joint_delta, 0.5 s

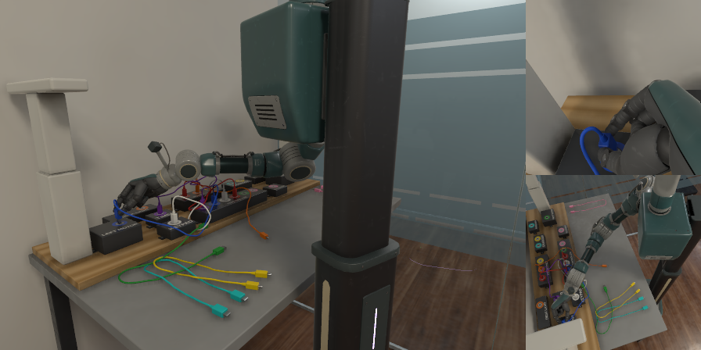R joints 40 2 -74 84 21 -37 84, 453 322 109, -20 74 -64, 97 26 0, 4, tips 14 33 124, 17 60 125, 7 45 63, -10 43 56, -22 42 51. Torso joints 754. Base. Camera -465 429 402, 83 -51 -23, -53 -85 -1

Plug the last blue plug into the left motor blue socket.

R508503500517503485507496t502506499i500494498m500500501r500500501l500500501 B500500500
